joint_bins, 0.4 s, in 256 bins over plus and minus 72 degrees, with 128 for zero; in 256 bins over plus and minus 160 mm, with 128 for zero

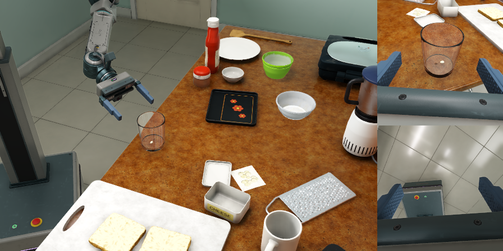R joints 48 0 68 0 -115 0, 724 -239 224, 0 0 -100, 0 -100 0, 110. L joints -32 34 112 -48 -41 -91, 424 503 95, 82 47 -31, 50 -87 0, 110. Torso joints 915. Camera 1413 436 793, -76 18 -62, 24 97 -1

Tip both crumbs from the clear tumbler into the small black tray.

128 128 128 128 128 128 255 145 125 107 128 140 126 255 128
